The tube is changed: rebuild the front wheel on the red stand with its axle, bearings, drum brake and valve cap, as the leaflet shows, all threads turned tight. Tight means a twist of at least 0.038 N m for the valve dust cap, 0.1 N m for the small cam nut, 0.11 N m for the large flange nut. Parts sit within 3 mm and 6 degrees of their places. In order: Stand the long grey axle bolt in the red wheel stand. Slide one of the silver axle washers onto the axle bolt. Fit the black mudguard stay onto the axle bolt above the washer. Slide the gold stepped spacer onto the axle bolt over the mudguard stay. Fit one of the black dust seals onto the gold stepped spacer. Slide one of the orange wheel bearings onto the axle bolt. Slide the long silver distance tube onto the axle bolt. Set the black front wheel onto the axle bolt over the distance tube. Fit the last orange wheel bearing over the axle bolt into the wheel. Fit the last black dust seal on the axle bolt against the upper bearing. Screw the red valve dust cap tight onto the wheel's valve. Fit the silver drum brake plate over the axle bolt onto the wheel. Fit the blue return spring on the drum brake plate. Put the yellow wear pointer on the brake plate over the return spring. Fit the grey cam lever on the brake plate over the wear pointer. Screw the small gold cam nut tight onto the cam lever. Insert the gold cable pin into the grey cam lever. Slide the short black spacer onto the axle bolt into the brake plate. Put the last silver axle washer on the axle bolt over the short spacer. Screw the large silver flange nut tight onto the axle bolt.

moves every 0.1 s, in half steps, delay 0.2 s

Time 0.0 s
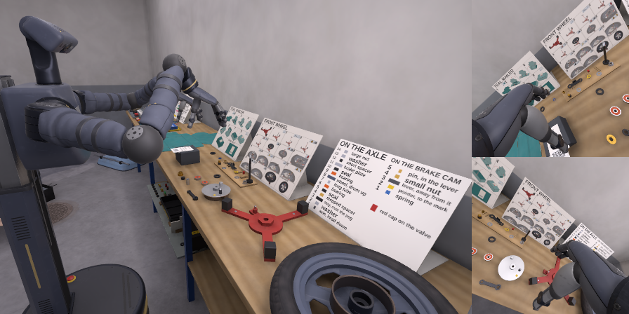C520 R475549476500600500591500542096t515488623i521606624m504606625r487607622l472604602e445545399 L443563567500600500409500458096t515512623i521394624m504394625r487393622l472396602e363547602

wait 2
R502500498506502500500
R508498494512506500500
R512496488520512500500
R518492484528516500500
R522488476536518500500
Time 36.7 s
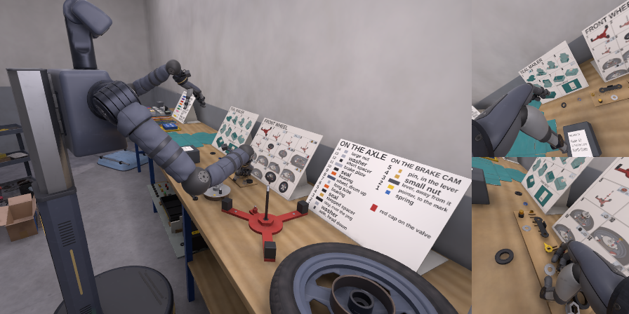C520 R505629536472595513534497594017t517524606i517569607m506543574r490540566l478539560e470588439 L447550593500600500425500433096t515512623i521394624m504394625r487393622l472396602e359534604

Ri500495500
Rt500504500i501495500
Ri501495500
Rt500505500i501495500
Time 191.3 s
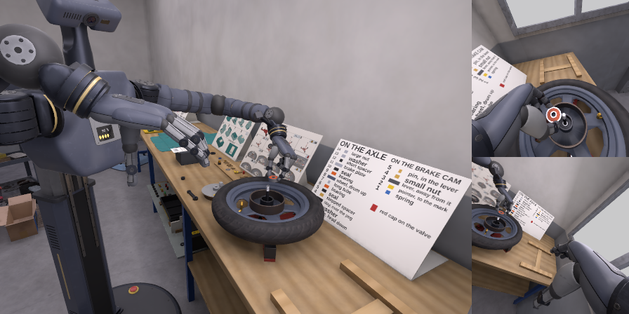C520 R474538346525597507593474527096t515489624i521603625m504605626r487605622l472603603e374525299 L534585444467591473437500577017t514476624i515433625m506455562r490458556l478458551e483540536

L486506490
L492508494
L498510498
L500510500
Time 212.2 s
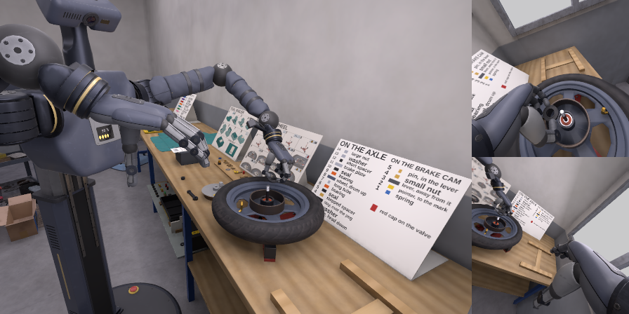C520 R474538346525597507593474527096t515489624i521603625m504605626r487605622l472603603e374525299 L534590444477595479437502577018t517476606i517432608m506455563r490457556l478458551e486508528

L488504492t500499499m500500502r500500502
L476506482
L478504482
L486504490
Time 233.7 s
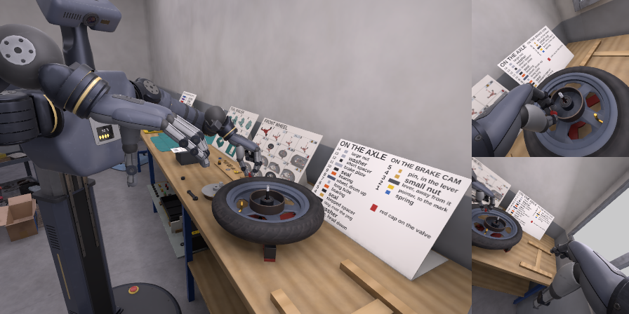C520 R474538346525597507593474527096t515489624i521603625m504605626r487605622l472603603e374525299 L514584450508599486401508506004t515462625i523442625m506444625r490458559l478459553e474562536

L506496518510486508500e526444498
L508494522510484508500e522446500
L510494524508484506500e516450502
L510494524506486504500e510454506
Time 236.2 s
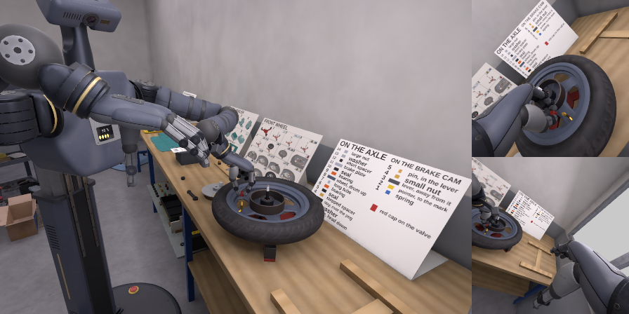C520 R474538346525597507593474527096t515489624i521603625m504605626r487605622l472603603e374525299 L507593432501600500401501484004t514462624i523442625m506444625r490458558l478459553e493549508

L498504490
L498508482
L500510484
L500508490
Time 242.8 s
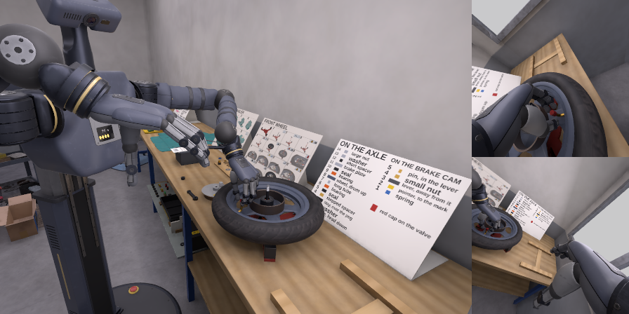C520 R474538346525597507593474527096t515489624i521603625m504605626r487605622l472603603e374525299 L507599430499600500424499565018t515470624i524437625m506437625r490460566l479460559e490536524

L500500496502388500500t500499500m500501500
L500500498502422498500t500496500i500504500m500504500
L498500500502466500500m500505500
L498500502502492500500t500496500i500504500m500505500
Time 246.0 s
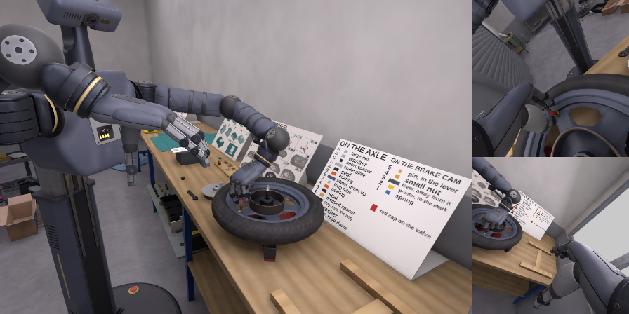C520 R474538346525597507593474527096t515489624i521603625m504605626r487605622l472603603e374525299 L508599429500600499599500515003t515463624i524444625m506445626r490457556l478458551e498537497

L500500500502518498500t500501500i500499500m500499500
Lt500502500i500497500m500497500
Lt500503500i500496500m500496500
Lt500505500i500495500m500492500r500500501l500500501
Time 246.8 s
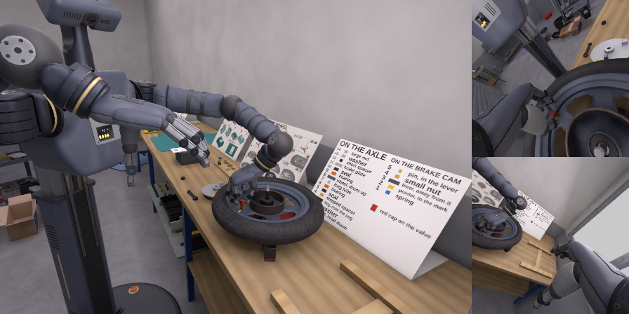C520 R474538346525597507593474527096t515489624i521603625m504605626r487605622l472603603e374525299 L508599429500600500600500490018t515470624i524437625m506437626r490458559l478460554e498536491

Lr500501505l500500503
Ll500500502
hold
hold
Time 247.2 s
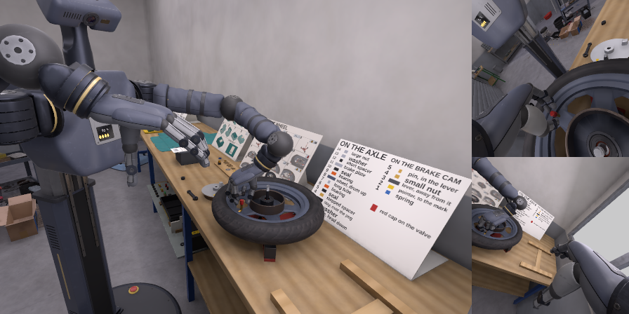C520 R474538346525597507593474527096t515489624i521603625m504605626r487605622l472603603e374525299 L508599429500600500600500490018t515470624i524437625m506436626r490460566l478460558e498536491

L500500502500454500500l501500501
L500500502500406500500e492506582
L500500506500388500500l500501501
L500498504498386500500e478496606
L500500502498386498500
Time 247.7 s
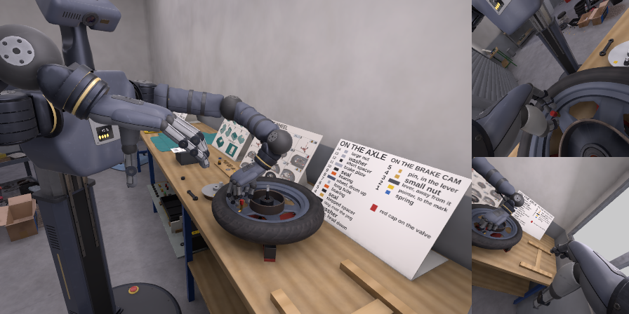C520 R474538346525597507593474527096t515489624i521603625m504605626r487605622l472603603e374525299 L508599429500600501590499544018t515470624i524437625m506436626r490460566l479461559e497537504

L498498500498390500500
L498496498498404500500e476468566
L498498500498420500500
L500500500498428500500e486462534
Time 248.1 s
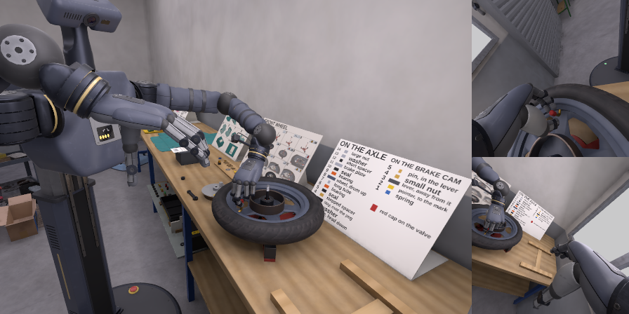C520 R474538346525597507593474527096t515489624i521603625m504605626r487605622l472603603e374525299 L508599430500600501538499592018t515470624i524437625m506436626r490460566l478461560e491533523

L500500500498432500500
L498498500500438500500e496466508
L496500500500440500500
L498500500500438500500
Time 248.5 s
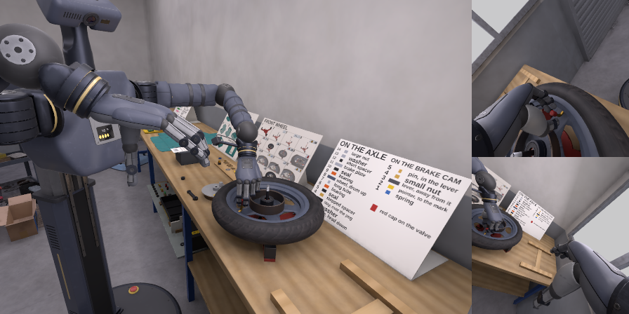C520 R474538346525597507593474527096t515489624i521603625m504605626r487605622l472603603e374525299 L508599430499600501481499598018t515470624i524437625m506436626r490460566l478461560e489526527

L500500500500430500500
L502498498500424498500
L502498498500418498500
L500500498500404500500e524530442
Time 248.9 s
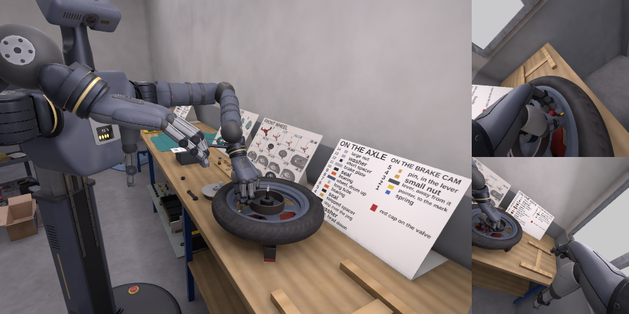C520 R474538346525597507593474527096t515489624i521603625m504605626r487605622l472603603e374525299 L507599430499600501435499576018t515470624i524437625m506436626r490460566l478461560e490529526

L500500498500392500500
L500500498500388500500e530528398
L500502498502402500500t500495500i500505500m501506500
L500500500504444498500
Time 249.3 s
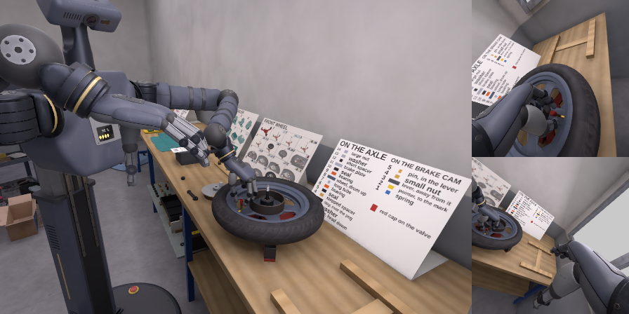C520 R474538346525597507593474527096t515489624i521603625m504605626r487605622l472603603e374525299 L507599429499600499402499519018t515470624i524437625m506436626r490460566l478461560e495536511

L498500500504482500500t500495500i500505500m500506500
Lt500495500i500505500m500506500
Lt500495500i500505500m500506499
L500500502500500500500t500500499i500506500m500501499
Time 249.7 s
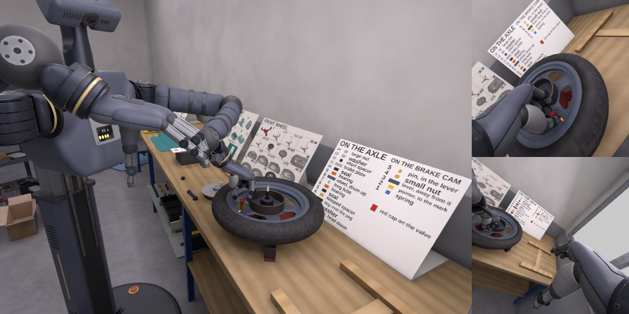C520 R474538346525597507593474527096t515489624i521603625m504605626r487605622l472603603e374525299 L507599429500600500401500484008t515465625i524443626m506442626r490460566l478461560e497538504

L500500500t500495498i499502499m499503498
Lt500490497i499503498m499505498r500500498l501499498
L498502500500514500500t500491497i499501498r500500497
L500502502500556500500t501493498i499502499m500504498r500500497l501499497e490482550
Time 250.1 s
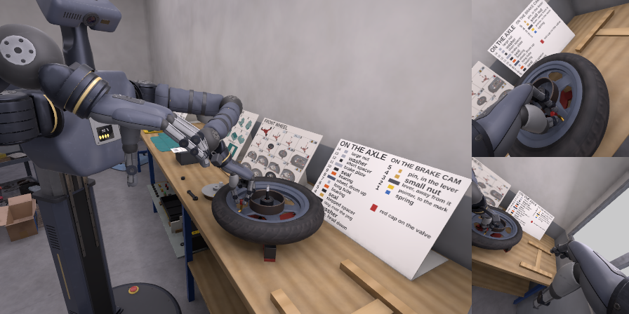C520 R474538346525597507593474527096t515489624i521603625m504605626r487605622l472603603e374525299 L507599429500600500401500484005t515464624i524446626m506444626r490460566l478461560e497538504

L500500502500594500500r500500497
L500498502500610500500t500493498i499503499r500500497l500500498e470470598
L500500502500608500500t499492498i499504499r500500497l500500498
L500500502498596500500i499505498m500504498r500500497l500500498e476464558
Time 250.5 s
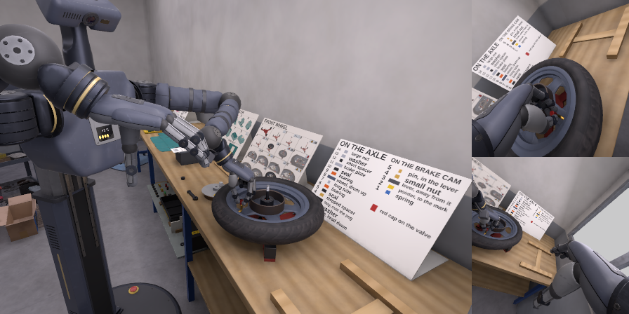C520 R474538346525597507593474527096t515489624i521603625m504605626r487605622l472603603e374525299 L507599429500600501405499532003t516463624i524444626m506445625r490460562l479460556e493533519

L500500502498584502500l500499498e486456534
L500498500500576502500r500499498l500499498
L500500500498566500500m500505498r500499498l500499498
L500500502498558500500
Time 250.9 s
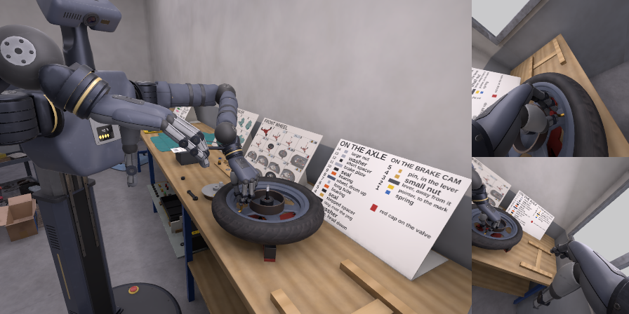C520 R474538346525597507593474527096t515489624i521603625m504605626r487605622l472603603e374525299 L507599429499600501455498589003t516463624i524445625m506445625r490460558l478459553e490525527

L502498502500556500500
L502500500500558500500t499492497r499499499l500499499e502526498
L500500498498564500500e502562496
L500500500498570500500e504576486
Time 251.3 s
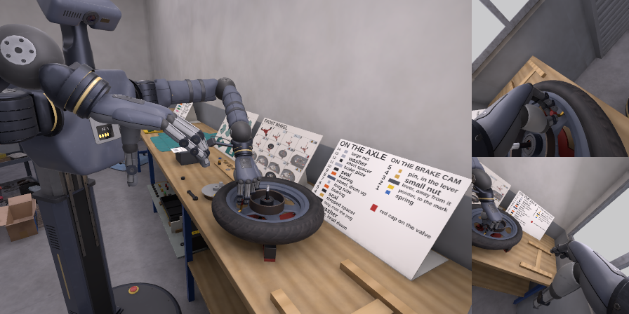C520 R474538346525597507593474527096t515489624i521603625m504605626r487605622l472603603e374525299 L508599430500600501491499600003t516463624i524445625m506445625r490459557l478459552e490524526

L502498500500574500500m500504499r500498499e510564468
L500500500500590500500
L500502498500606500500
L500500498500612500500e530510402
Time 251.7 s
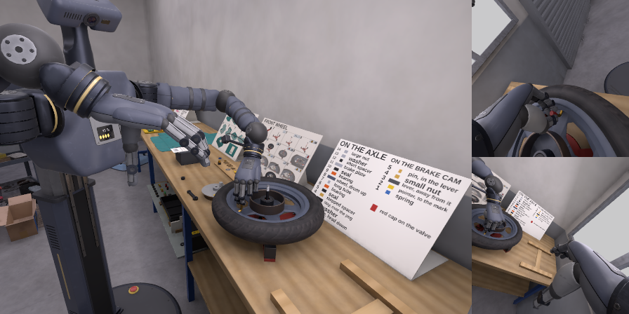C520 R474538346525597507593474528096t515489624i521603625m504605626r487605622l472603603e374525299 L508599430500600501544499590003t516463624i524445625m506445626r490457556l478458551e492538519

L500500498500612500500
L502500498500612498500e522486392
L500500498502602498500t499494498i499503499m500503498
L500498500502562498500t500498500i500501500m500501500
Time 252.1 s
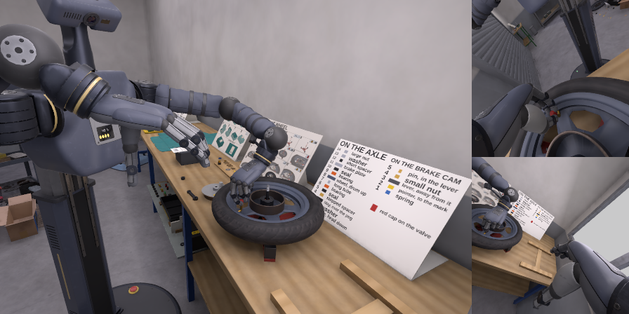C520 R474538346525597507593474527096t515489624i521603625m504605626r487605622l472603603e374525299 L508600429499600499598501517003t516463624i524445625m507445626r490457556l478458551e498539498

L500500500t500501500i500499500m500499500
Lt500502500i500498500m500497500
Lt499503500i500496500m500496500
Lt499504500i500495500m500494500
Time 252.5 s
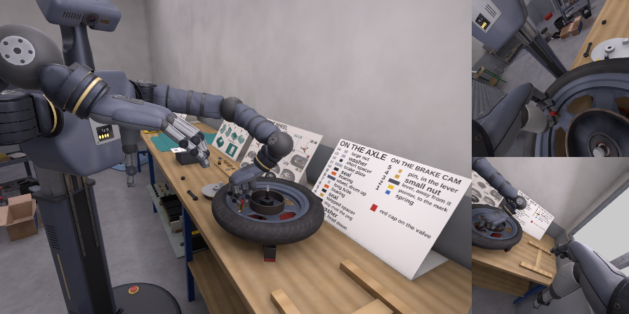C520 R474538346525597507593474527096t515489624i521603625m504605626r487605622l472603603e374525299 L508599429499600499600501490006t516465625i524444625m507444626r490457556l478458551e498538491

Lt499504500i500495500m500493500r500501502l500500503
Lr500502506l501502505
Lt500501500i500498500m500498500r500502504l501503506
Lr500502506
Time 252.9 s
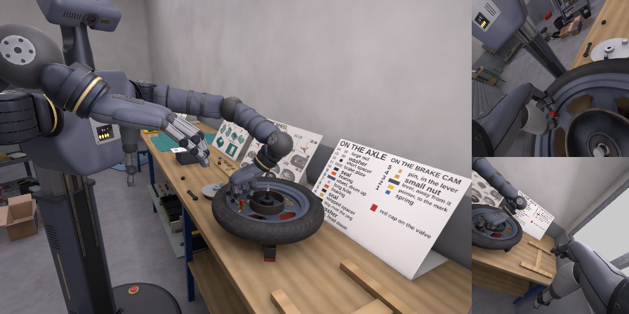C520 R474538346525597507593474527096t515489624i521603625m504605626r487605622l472603603e374525299 L508599429500600500600500490017t515469625i524438625m507437626r490457557l478458553e498538491

Lr500501505l500500502
Ll500500502
Lr500500502
hold
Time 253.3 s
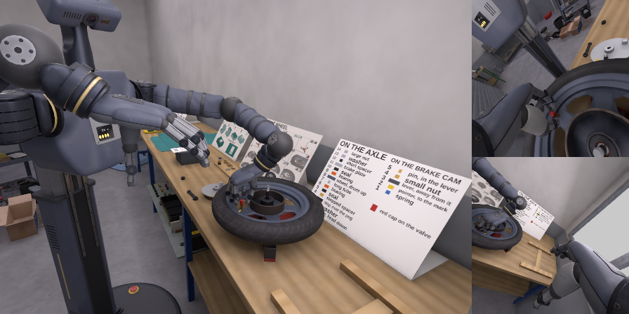C520 R474538346525597507593474527096t515489624i521603625m504605626r487605622l472603603e374525299 L508599429500600500600500490018t515470625i524437625m507436626r490460565l478461559e498538491

hold
L500500502500454500500e498494540
L500500502500406500500
L500498504500388500500
L500498504500386500500e478498602
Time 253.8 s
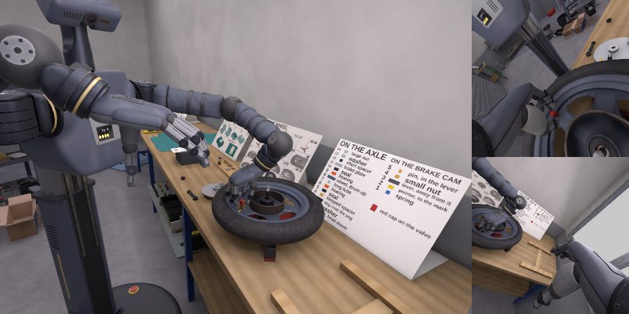C520 R474539346525597507593474527096t515489624i521603625m504605626r487605622l472603603e374526299 L508600429501600500599499514018t515470625i524437625m507436626r490460566l478461559e498537499

L498500504498386500500
L498498500498390500500e470478592
L498500500498404500500e476464568
L498498500498420500500
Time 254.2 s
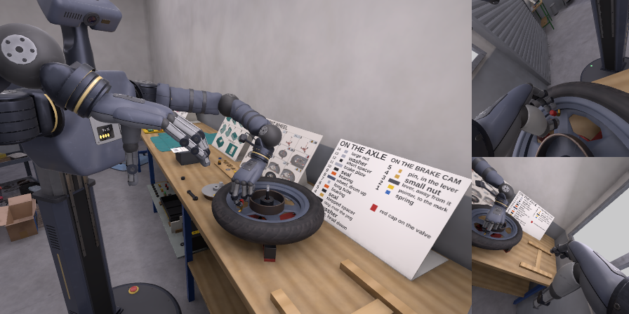C520 R474538346525597507593474528096t515489624i521603625m504605626r487605622l472603603e374525299 L508600430500600501555499584018t515470625i524437625m507436626r490460566l478461559e492535520

L498498500498428500500
L500500500498434500500e492464518
L498500500500438500500
L498500500500438500500
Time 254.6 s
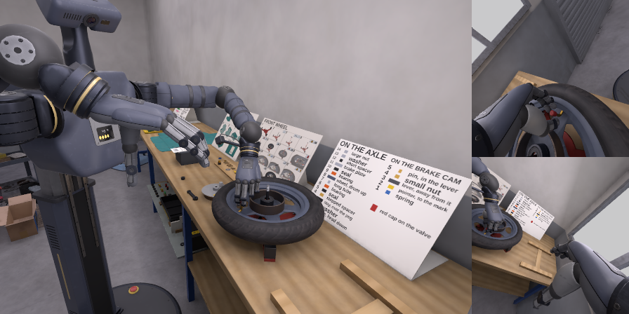C520 R474538346525597507593474527096t515489624i521603625m504605626r487605622l472603603e374525299 L508599430500600501492499600018t515470625i524437625m507436626r490460566l478461559e489527527

L498500500500438500500
L500500500500432500500
L500498498500424500500
L500498498500418498500
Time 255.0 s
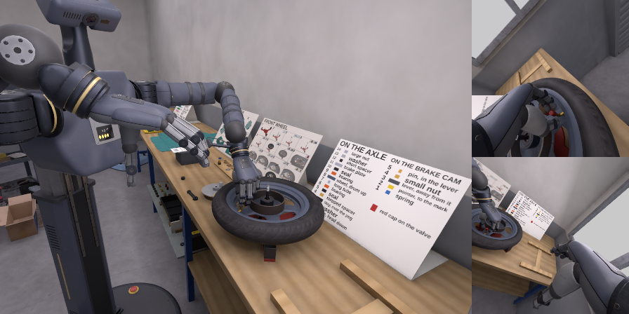C520 R474538346525597507593474527096t515489624i521603625m504605626r487605622l472603603e374525299 L507600430499600501447499585018t515470625i524437625m507436626r490460566l478461559e489528528

L500500498500404498500e524528446
L500500496500392500500
L500500496500388500500e532526400
L500502498502402500500t500494500i500505500m500506500
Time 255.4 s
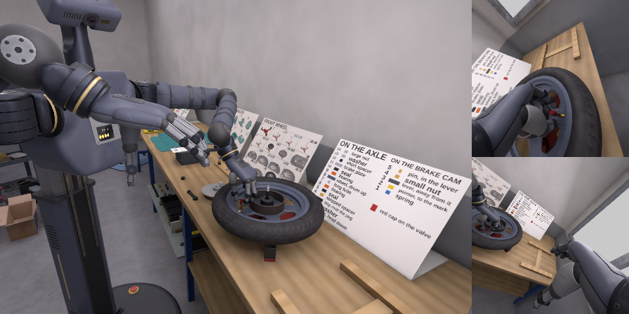C520 R474538346525597507593474527096t515489624i521603625m504605626r487605622l472603603e374525299 L507599430499600499408500540018t515470625i524437625m507436626r490460566l478461559e493535517

L500500500504444500500
L498500502504480500500t500494500i500505500m500506499
L498500504502496500500t500495500i500505500m500507499
L500500502t499500500i500505500
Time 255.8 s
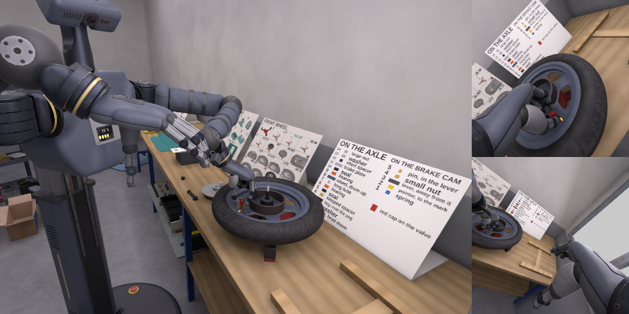C520 R474538346525597507593474527096t515489624i521603625m504605626r487605622l472603603e374525299 L507599429500600499401500484009t515465625i524441625m507441626r490460566l478461559e497538504

Lm500500499
Lt500493498i499501499m499502499
Lt501487496i499502499m499503498r500500497l501500498
L498500500500514500500t501490497i499501499
